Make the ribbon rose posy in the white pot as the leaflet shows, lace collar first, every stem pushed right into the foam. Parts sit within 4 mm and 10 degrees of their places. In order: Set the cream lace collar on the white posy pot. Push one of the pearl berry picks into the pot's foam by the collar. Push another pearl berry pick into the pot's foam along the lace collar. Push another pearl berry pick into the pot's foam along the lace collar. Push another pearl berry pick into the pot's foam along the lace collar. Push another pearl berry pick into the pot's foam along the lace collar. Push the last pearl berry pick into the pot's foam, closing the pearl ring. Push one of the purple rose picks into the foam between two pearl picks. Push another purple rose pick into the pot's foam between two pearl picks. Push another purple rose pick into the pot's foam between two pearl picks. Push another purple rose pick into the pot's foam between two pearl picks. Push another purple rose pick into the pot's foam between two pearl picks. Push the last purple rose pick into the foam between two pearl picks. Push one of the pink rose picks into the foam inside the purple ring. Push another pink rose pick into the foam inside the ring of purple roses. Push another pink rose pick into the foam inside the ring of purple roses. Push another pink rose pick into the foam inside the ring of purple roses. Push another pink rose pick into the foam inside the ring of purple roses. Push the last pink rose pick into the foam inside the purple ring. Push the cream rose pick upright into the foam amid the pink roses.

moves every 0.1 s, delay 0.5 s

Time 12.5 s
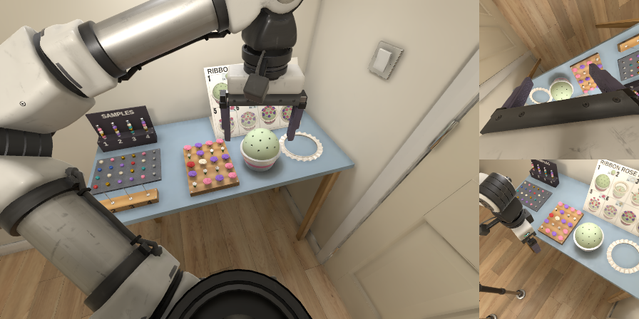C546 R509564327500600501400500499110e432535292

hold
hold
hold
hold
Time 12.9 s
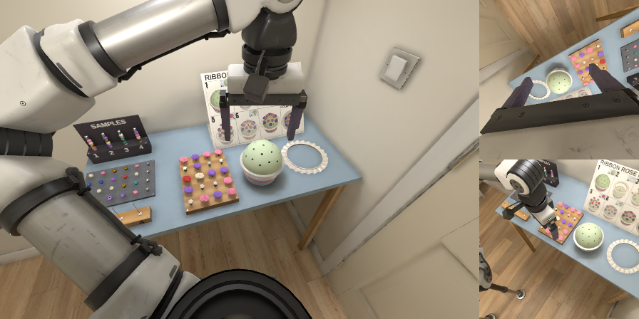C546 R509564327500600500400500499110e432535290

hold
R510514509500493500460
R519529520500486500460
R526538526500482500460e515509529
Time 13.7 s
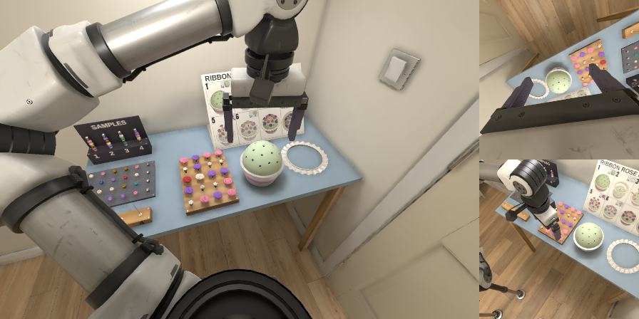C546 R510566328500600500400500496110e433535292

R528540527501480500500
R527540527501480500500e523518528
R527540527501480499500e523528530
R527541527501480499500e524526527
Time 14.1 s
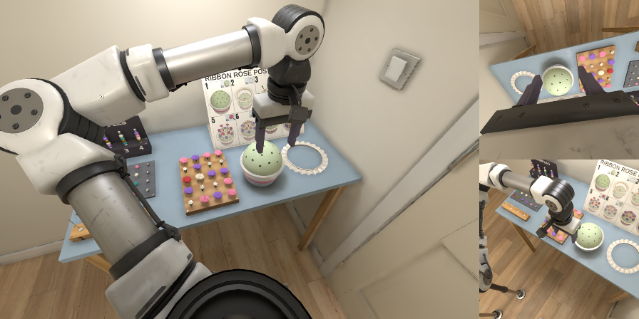C546 R522583340500600499406499467070e440540304

R527540527501480500500
R527539526501481500500
R526539526500481500500
R525539525500481499500
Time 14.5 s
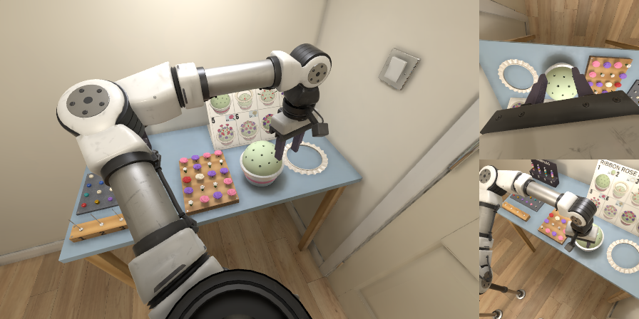C546 R533600351499600500419499442044e449545316

R526539525501481499500
R525538525501482500500
R524537524501482500500
R521534521501484500500
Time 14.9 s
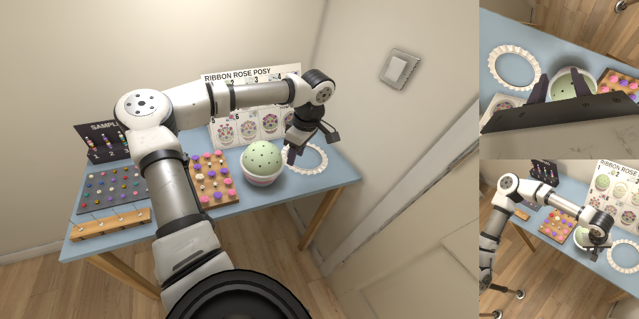C546 R544616361499600500437499422044e459554326

R518529517501486500500
R512519511501491500500
R505509506
R501502502
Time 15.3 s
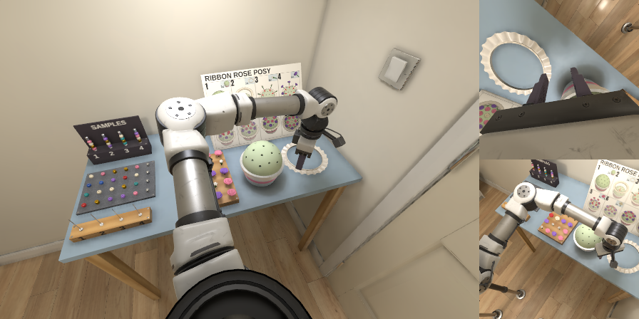C546 R554631371500600499459499409044e471562333

hold
hold
hold
R501506498
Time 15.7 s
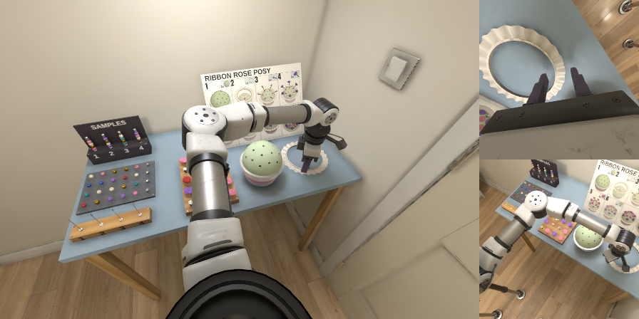C546 R560641377499600500475499403044e481568336

R503512496
R503514496
R502512498
R500510500
R500509500
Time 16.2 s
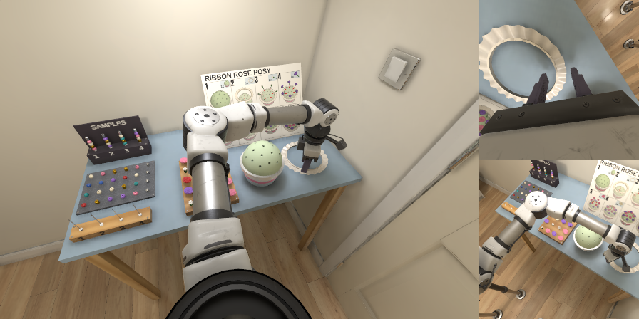C546 R560642377500600500475500403044e481569337

hold
R500502500
hold
R499500500500500500468
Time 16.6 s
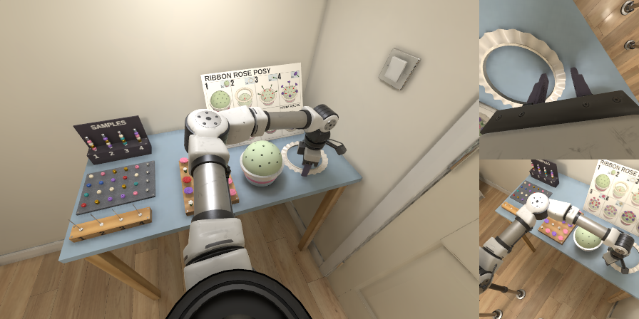C546 R561646376500600500475500403044e482571337

hold
R500500500
hold
hold
hold
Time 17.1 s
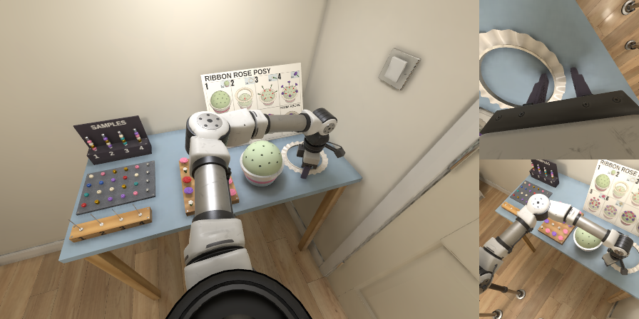C546 R561649376500600500475500403044e482572337

hold
hold
R500500500500500500492
hold
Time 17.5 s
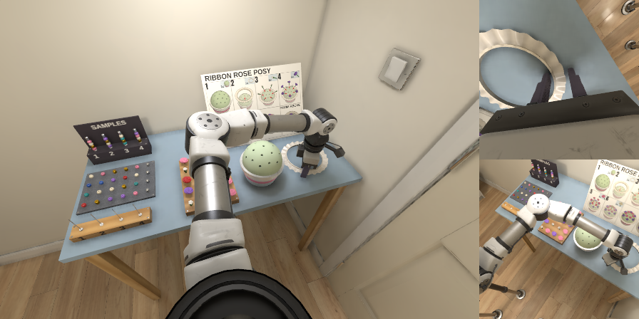C546 R561649376500600500475500403027e482572337

R500500500500500500504
hold
hold
R500500500500500499504
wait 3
R500492500
R500481500
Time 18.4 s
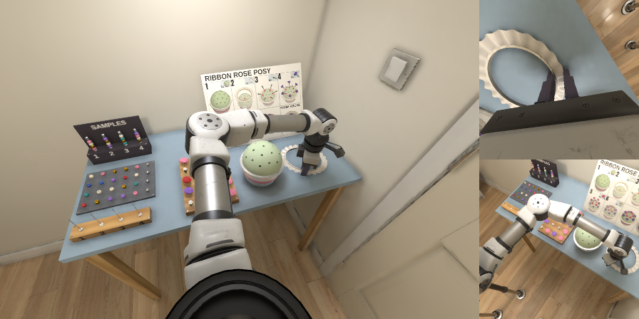C546 R561649376500600500475500403017e482572337

R497468499501500500500
R494460497502500500500
R491453496
R488451495502499499500
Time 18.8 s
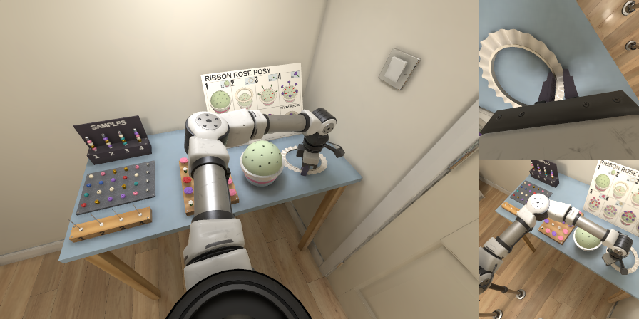C546 R561649376500600500475500403016e482572337

R484452492503500499500
R480454490503500499500
R475458488503500500500
R471463485503500499500
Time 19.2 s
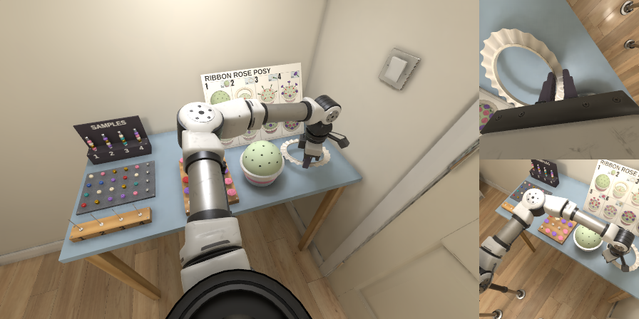C546 R559635376501600502475502403015e479566336

R464472482503500499500
R459480479503500499500
R456491478503500500500
R456499477503500500500
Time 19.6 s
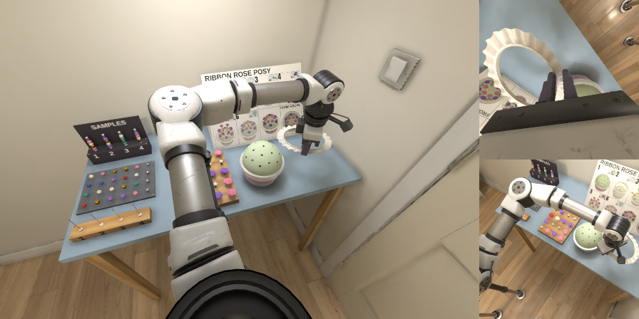C546 R552616372502600506475507403015e471555331

R457504478
R460506479502500499500
R465509482502500499500
R471511485
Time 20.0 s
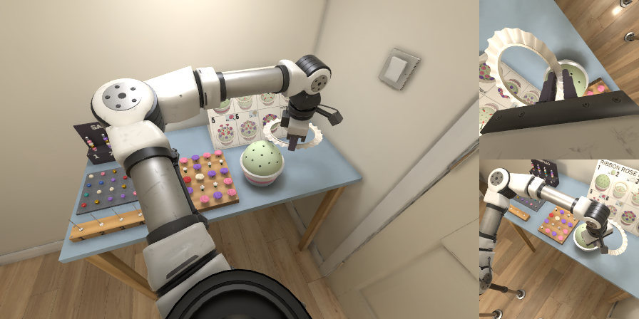C546 R538605364503599512475512404014e456548322

R483509492501500500500
R493506497
hold
hold
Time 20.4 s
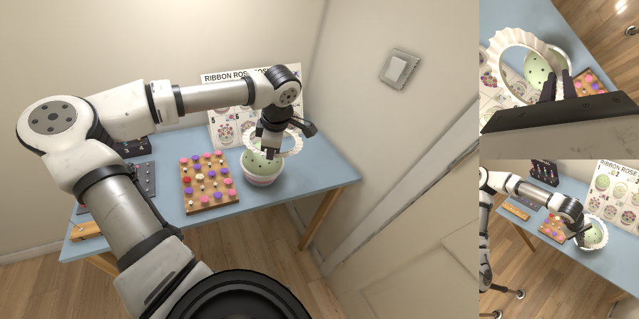C546 R522606357504599515476515404014e439547308

hold
R499507500
R499515501
R499518501
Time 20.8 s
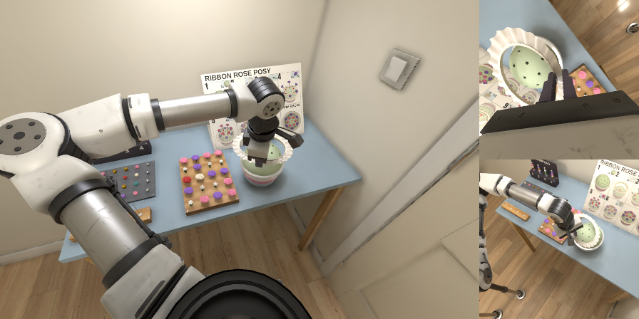C546 R515610353504598517476517405014e432550301

R500515500
R500513500
R500512500
R500509499
hold
